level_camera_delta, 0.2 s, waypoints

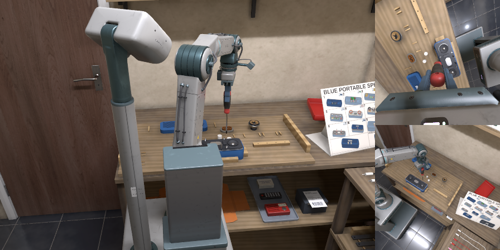R 155 541 1188, 0 100 -1, -22 -1 -97, 31. Base. Camera 820, -1 49 87, 100 2 0

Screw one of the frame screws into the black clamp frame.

R507498486501447501469 B500500500
